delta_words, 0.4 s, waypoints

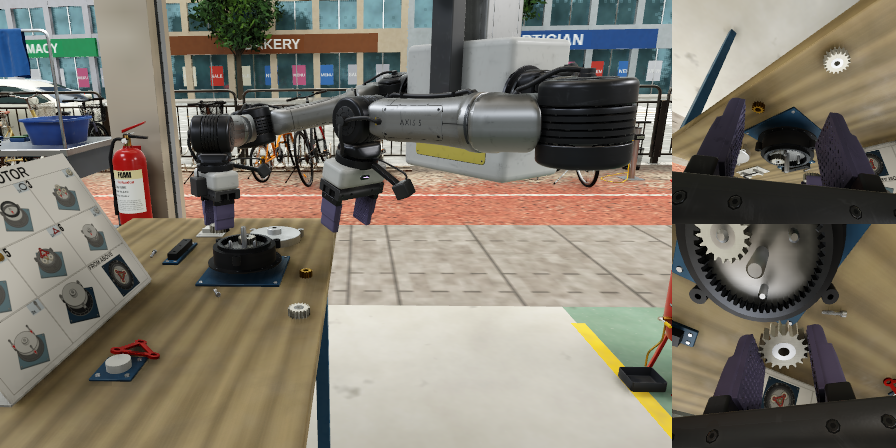R -239 272 990, -1 100 -1, 62 0 -78, 38. L 16 229 841, -15 97 20, -79 0 -61, 60. Base. Camera 399, 0 27 96, 100 1 0

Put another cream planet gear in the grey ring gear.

R right 13 down 17 away 29 cw 2 close 37 L right 0 tipaway 0 B500500500
